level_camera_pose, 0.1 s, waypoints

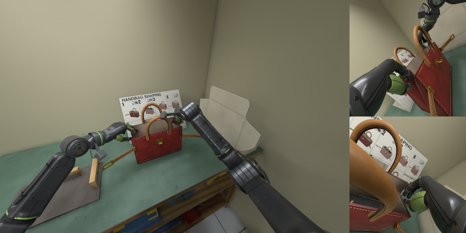R 19 381 556, -5 96 28, -16 -28 95, 5, tips 14 37 125, 24 57 125, 7 57 125, -10 40 66, -22 39 59. L -215 387 446, 34 80 50, -45 60 -66, 6, tips 15 -36 125, 24 -57 125, 6 -57 125, -10 -40 66, -22 -39 59. Base. Camera 1370, 0 52 85, 100 0 0
R505595389495596528484472595005t500500500i500500500m500500500r500500500l500500500 L446597361534580550455560434006t500500500i500500500m500500500r500500500l500500500 B500500500

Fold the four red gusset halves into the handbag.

R504595389495596528485472595005t502500500m499499500 L447597362535580549454560435007i500499500m501499500
